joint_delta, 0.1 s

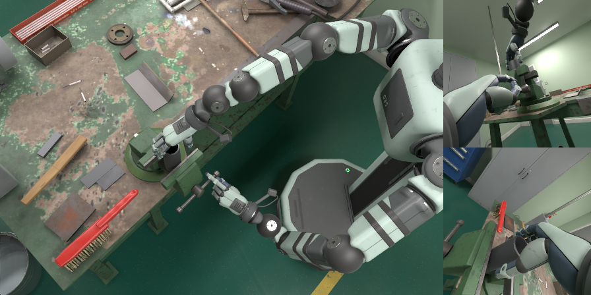R joints 109 -15 40 37 27 -20 -31, 708 77 1037, 15 7 -99, 91 38 17, 77, tips 12 -4 105, 17 84 105, 3 87 105, -11 84 102. L joints 64 34 49 71 -71 7 -68, 593 112 895, 57 -74 -35, -59 -8 -80, 0, tips 28 -66 79, 24 -92 102, 4 -34 53, -8 -32 49. Torso joints 747. Camera 641 539 2002, -6 -44 -90, -100 3 5

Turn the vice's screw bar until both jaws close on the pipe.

R498499499497500498500498t500500500i500499500m500497500r500499500 L429452518384480482537500t500500500i500500500m500500500r500500500
